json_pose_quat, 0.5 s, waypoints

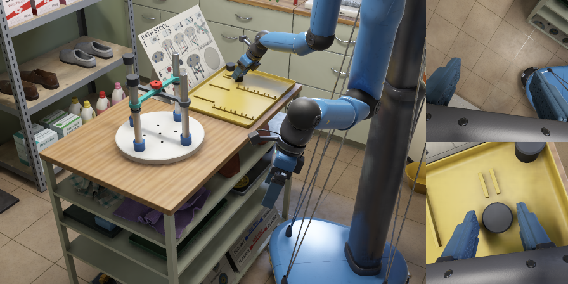R 324 -579 38, 38 -39 -84, -72 -70 0, 52. L 379 449 231, 30 4 -95, -24 -96 -12, 94. Base. Camera 595 1431 1047, -6 -83 -56, -100 8 -1
{"right": {"position": [0.324, -0.579, 0.038], "rotation": [0.109, 0.885, -0.372, 0.259], "gripper": 0.052}, "left": {"position": [0.379, 0.449, 0.231], "rotation": [0.041, -0.979, 0.131, -0.149], "gripper": 0.094}, "base": [0.000, 0.000, 0.000]}

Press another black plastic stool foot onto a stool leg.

{"right": {"position": [0.325, -0.581, 0.029], "rotation": [0.111, 0.884, -0.372, 0.260], "gripper": 0.012}, "left": {"position": [0.379, 0.450, 0.231]}}
